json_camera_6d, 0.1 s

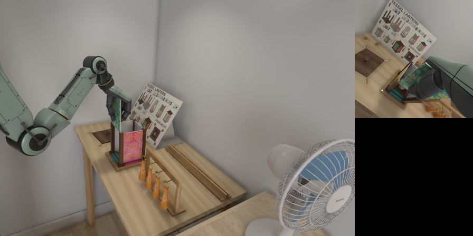R -280 -4 1046, -20 93 31, 77 -5 64, 0, tips 19 45 148, 27 64 150, 5 63 149, -16 60 145. Base. Camera 660, 10 -92 -39
{"arm": {"position": [-0.280, -0.004, 1.046], "rotation": [-0.612, -0.367, 0.701, 0.766, -0.053, 0.641], "gripper": 0.000, "thumb": [0.019, 0.045, 0.148], "index": [0.027, 0.064, 0.150], "middle": [0.005, 0.063, 0.149], "ring": [-0.016, 0.060, 0.145]}, "base": [0.000, 0.000, 0.000]}

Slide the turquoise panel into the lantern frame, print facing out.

{"arm": {"position": [-0.281, 0.002, 1.048], "rotation": [-0.612, -0.367, 0.701, 0.766, -0.053, 0.641], "gripper": 0.000, "thumb": [0.019, 0.052, 0.146], "index": [0.027, 0.059, 0.148], "middle": [0.005, 0.062, 0.149], "ring": [-0.016, 0.059, 0.144]}, "base": [0.000, 0.000, 0.000]}
